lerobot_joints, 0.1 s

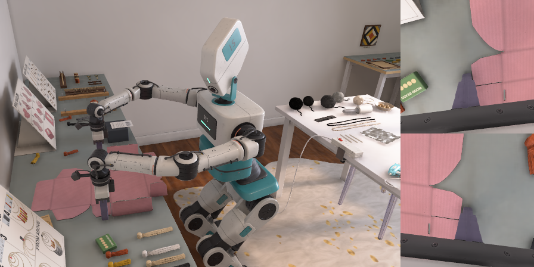R joints 96 33 -101 66 -80 84 -142, 584 -242 12, 0 4 -100, -11 -99 -4, 0. L joints 89 15 -87 43 89 -91 21, 628 171 12, -1 -4 -100, -11 -99 4, 0. Torso joints 192. Base. Camera 717 1238 907, -36 -81 -46, -92 38 4
{"right_j1.pos": 96.4, "right_j2.pos": 33.0, "right_j3.pos": -101.2, "right_j4.pos": 65.8, "right_j5.pos": -80.1, "right_j6.pos": 84.0, "right_j7.pos": -141.7, "right_grip.pos": 0, "left_j1.pos": 89.3, "left_j2.pos": 14.9, "left_j3.pos": -86.9, "left_j4.pos": 42.5, "left_j5.pos": 89.5, "left_j6.pos": -90.8, "left_j7.pos": 21.4, "left_grip.pos": 0, "t1.pos": 191.9, "forward.pos": 0.0, "left.pos": 0.0, "turn_left.pos": 0.0}

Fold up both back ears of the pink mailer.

{"right_j1.pos": 96.3, "right_j2.pos": 32.3, "right_j3.pos": -101.1, "right_j4.pos": 65.5, "right_j5.pos": -80.1, "right_j6.pos": 83.8, "right_j7.pos": -141.3, "right_grip.pos": 0, "left_j1.pos": 89.2, "left_j2.pos": 14.1, "left_j3.pos": -86.8, "left_j4.pos": 42.1, "left_j5.pos": 89.4, "left_j6.pos": -90.7, "left_j7.pos": 21.8, "left_grip.pos": 0, "t1.pos": 191.8, "forward.pos": 0.0, "left.pos": 0.0, "turn_left.pos": 0.0}
